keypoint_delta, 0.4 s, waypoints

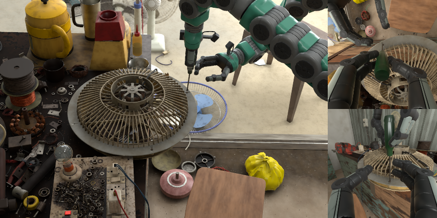R 166 1027 1309, -77 -1 -64, -64 -4 77, 40, tips 0 -29 145, 12 28 146, -12 27 147. L 115 973 1291, -1 100 4, -10 4 -99, 12, tips 0 17 145, 12 -15 146, -12 -10 146. Camera 1163, 2 67 74, 100 -3 0

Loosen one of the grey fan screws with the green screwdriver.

R500500500503500497497500503t500500500i500500500m500500500 L500501499501500512498501488t500482493i500516493m500512495
